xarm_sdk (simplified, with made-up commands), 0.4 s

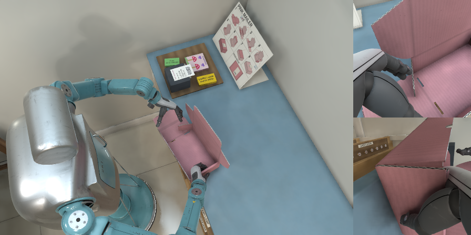R 531 -129 26, 66 9 -75, -14 99 0, 3, tips 14 39 123, 22 56 124, 6 58 124. L 443 136 121, -18 -52 -83, -97 -3 23, 96, tips 15 12 123, 21 -104 125, 4 -107 126. Base. Camera 329 -442 1354, 11 43 -90, 94 -33 -4
right.set_servo_cartesian([531.1, -128.6, 25.5, -179.7, 41.6, -171.5])
right.set_gripper_position(27)
right.move_thumb(14.3, 39.0, 123.2)
right.move_index(21.5, 56.3, 124.2)
right.move_middle(5.5, 57.6, 124.4)
left.set_servo_cartesian([442.6, 136.3, 121.0, 164.3, -30.2, -80.2])
left.set_gripper_position(850)
left.move_thumb(15.4, 12.2, 123.0)
left.move_index(20.9, -104.1, 124.8)
left.move_middle(3.7, -106.6, 125.7)
base.move(0.0, 0.0, 0.0)

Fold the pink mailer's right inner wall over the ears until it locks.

right.set_servo_cartesian([522.5, -128.5, 24.4, -179.7, 41.8, -175.2])
right.set_gripper_position(0)
right.move_thumb(18.7, 75.7, 102.3)
right.move_index(19.9, 34.9, 113.2)
right.move_middle(5.2, 47.0, 119.2)
left.set_servo_cartesian([450.7, 55.8, 124.8, 152.9, -20.5, -79.8])
left.move_thumb(14.6, 12.5, 123.2)
left.move_index(21.0, -106.0, 124.7)
left.move_middle(3.7, -106.7, 125.7)
